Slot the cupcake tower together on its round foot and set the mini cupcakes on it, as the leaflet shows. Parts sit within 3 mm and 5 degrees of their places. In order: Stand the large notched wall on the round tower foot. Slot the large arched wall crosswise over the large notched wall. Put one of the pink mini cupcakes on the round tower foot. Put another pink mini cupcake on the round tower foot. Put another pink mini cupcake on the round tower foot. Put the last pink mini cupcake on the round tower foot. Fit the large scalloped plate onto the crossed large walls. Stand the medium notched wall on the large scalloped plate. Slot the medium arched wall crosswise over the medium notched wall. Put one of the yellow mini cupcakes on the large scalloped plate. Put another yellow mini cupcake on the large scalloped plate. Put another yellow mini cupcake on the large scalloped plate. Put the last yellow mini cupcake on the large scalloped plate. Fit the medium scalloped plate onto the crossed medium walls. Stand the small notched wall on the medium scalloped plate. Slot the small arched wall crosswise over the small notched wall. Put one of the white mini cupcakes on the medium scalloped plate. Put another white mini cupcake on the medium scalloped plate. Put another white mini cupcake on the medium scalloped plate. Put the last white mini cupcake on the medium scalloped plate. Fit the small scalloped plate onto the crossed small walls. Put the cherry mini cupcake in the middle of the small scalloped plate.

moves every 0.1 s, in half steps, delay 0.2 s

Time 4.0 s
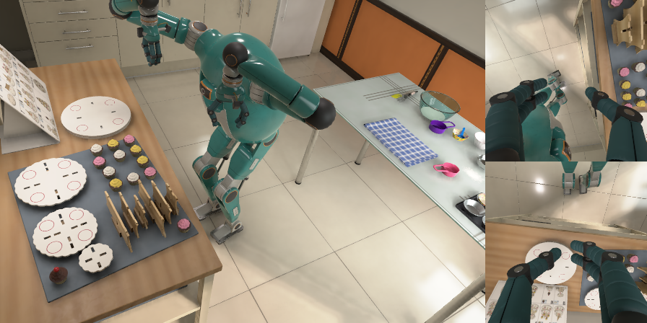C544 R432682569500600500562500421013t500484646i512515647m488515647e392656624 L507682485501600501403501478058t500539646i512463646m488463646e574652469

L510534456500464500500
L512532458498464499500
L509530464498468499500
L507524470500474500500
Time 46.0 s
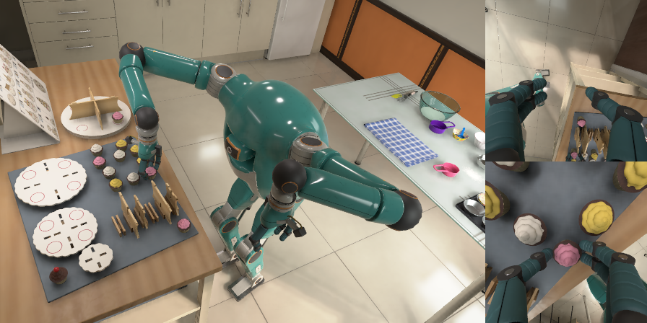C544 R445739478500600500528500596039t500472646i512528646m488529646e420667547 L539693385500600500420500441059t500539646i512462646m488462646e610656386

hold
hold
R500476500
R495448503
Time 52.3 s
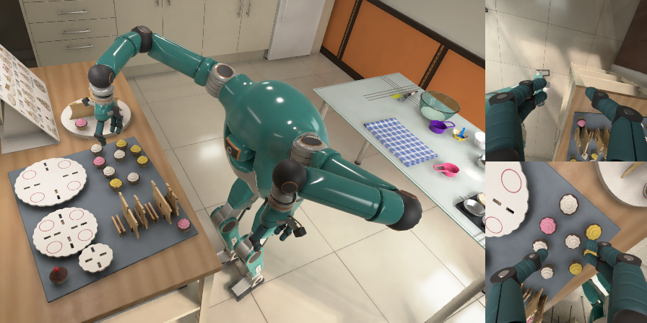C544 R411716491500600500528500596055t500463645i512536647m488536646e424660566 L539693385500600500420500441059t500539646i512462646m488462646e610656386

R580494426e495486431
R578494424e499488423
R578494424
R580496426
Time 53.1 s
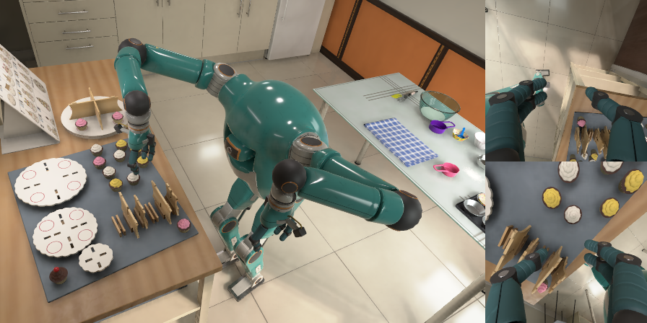C544 R445713459500600501528499596055t500463645i512536647m488536646e424656533 L539693385500600500420500441059t500539646i512462646m488462646e610656386

R578494424e537488414
R580494426e543490416
R580498426
R576504428
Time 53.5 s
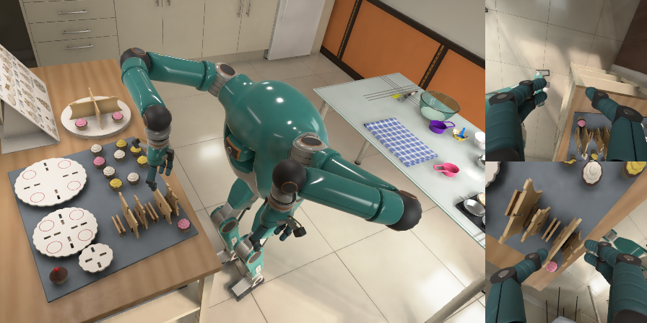C544 R462712443500600501528499596055t500463645i512536647m488536646e430654513 L539694385500600500420500441059t500539646i512462646m488462646e610656386

R568526437
R557544446
R538560464
R519570480
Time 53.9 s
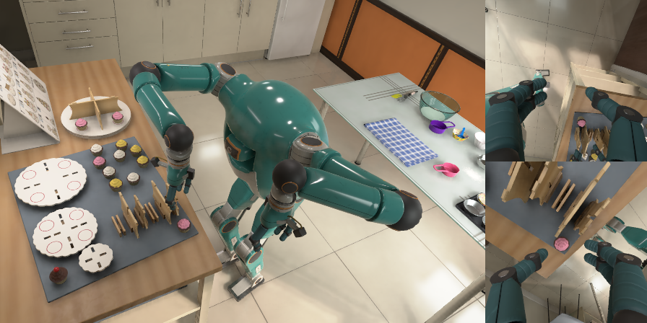C544 R478715428500600501528499596055t500463645i512536647m488536646e441655496 L539693385500600500420500441059t500539646i512462646m488462646e610656386

R509566492
R503554497
R500530500
hold
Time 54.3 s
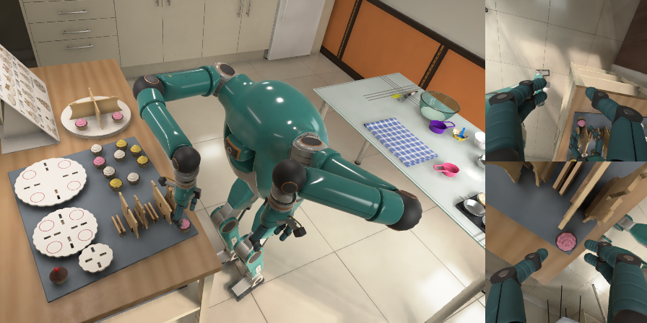C544 R482729424500600501528499596055t500463645i512536647m488536646e445662489 L538693385500600500420500441059t500539646i512462646m488462646e610656386

hold
hold
R497516500
R497532500
R499540502
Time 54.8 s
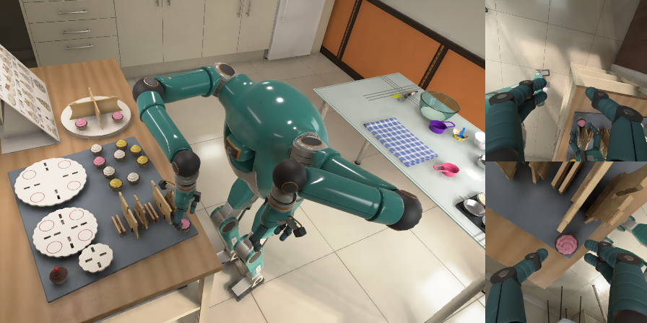C544 R482731424500600500528500596055t500463645i512536647m488536646e444664489 L539693385500600500420500441059t500539646i512462646m488462646e610656386

R500534500
R500520500
hold
R500500500
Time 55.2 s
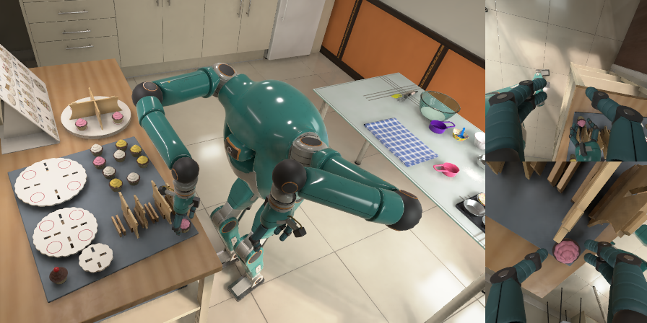C544 R481738424500600500528500596055t500463645i512536647m488536646e444668488 L539693385500600500420500441059t500539646i512462646m488462646e610656386

Rt500508500i500492500m500492500
Rt500512500i500488500m500488500
Rt500511500i500489500m500489500
Rt500503500i500497500m500498500
Rt500501499m500499499
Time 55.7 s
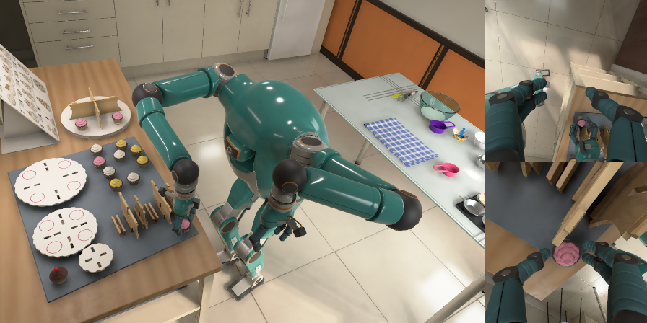C544 R481739424500600500528500596044t500469645i512530647m488530647e444669488 L539693385500600500420500441059t500539646i512462646m488462646e610656386

hold
Rt500504499i500497499m500496499
hold
hold
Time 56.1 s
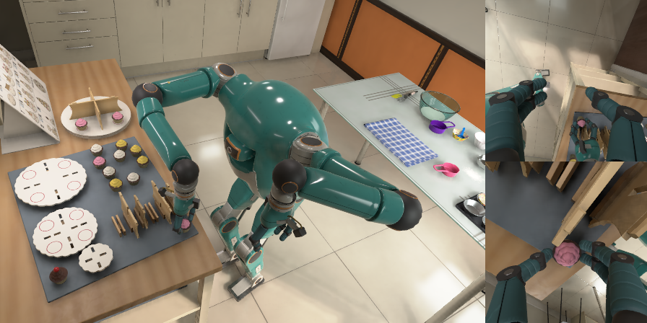C544 R481739424500600500528500596039t500471645i512527647m488528646e444669488 L539693385500600500420500441059t500539646i512462646m488462646e610656386

R500472500m500497500
R500442500
R500414500
R496402505
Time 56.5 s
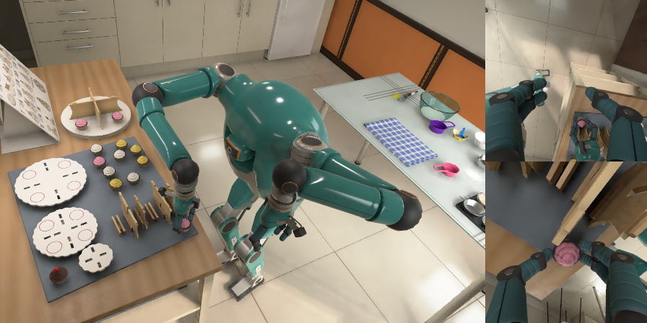C544 R481737424500600500528500596038t500472645i512526646m488527646e444668488 L538693385500600500420500441059t500539646i512462646m488462646e610656386

R481404523500496500500
R462424546500494500500
R445454566500492500500e454468571
R434482580500488500500
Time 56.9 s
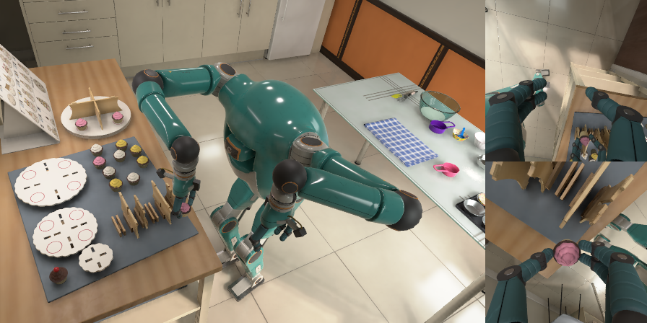C544 R481720425500600500527500596037t500472645i512526646m488527647e443657492 L539693385500600500420500441059t500539646i512462646m488462646e610656386

R427498585500488500500
R427500585501488498500
R429500586503488500500
R429500586503488500500
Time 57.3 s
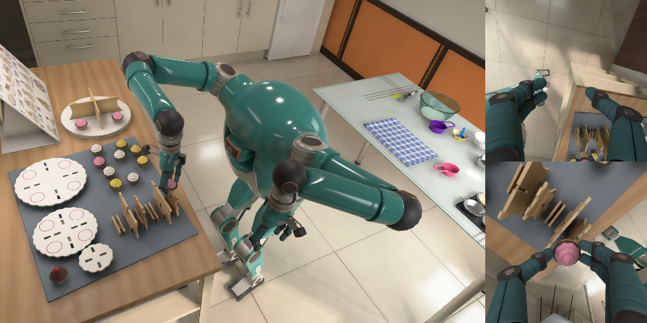C544 R466712442500600499519501598037t500473645i512526646m488527647e432654510 L539693385500600500420500441059t500539646i512462646m488462646e610656386

R427500585502488501500
R427502585500488500500
R429502586500488500500e489504605
R429500586502490501500e496502598
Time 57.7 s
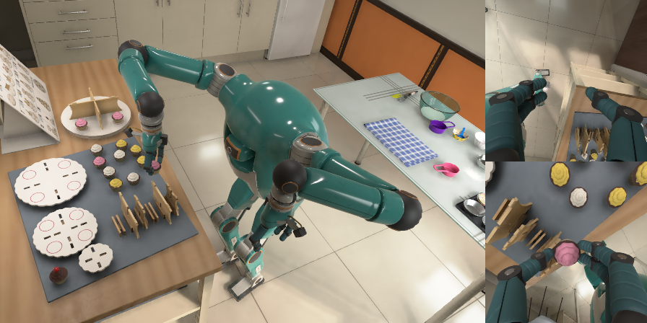C544 R451712461500600499510501599037t500473645i512526646m488527647e424656531 L539693385500600500420500441059t500539646i512462646m488462646e610656386

R429498586502490501500e504502599
R427500585501488498500
R427502585501488498500
R427500585502488501500
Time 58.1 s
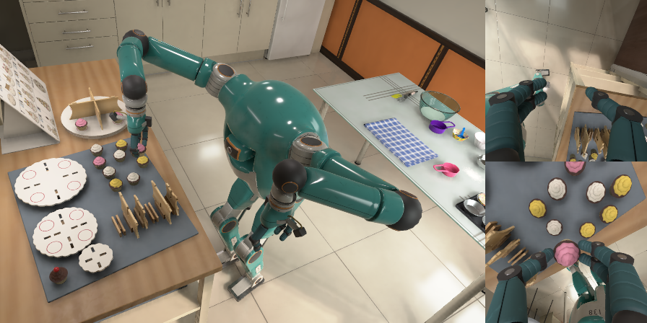C544 R435712479500600499502501600036t500473645i512526646m488527647e423657554 L539693385500600500420500441059t500539646i512462646m488462646e610656386

R429498586502488501500
R431500583502488501500
R437500573500490500500
R449500559500492500500
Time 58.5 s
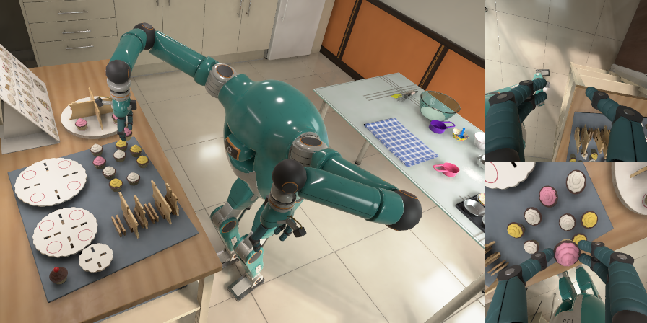C544 R420712498500600500493500600036t500473645i512526646m488527647e427659572 L539693385500600500420500441059t500539646i512462646m488462646e610656386

R472500534
R490500512
hold
hold
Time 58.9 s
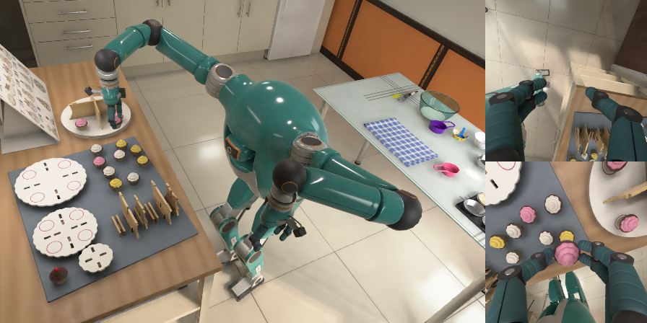C544 R409712510501600499487501599036t500473645i512526646m488527647e431660582 L538693385500600500420500441059t500539646i512462646m488462646e610656386

B500500499
B504497492
B512492478
B521487462
R493504499500500500500 B528482449
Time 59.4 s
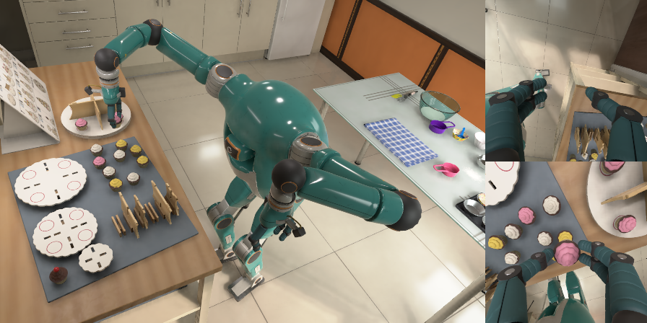C544 R409712511500600500488500599036t500473645i512526646m488527647e431660583 L537693385500600500419500441059t500539646i512462646m488462646e609656385

B533478439
B536475431
B537474428
B537474429
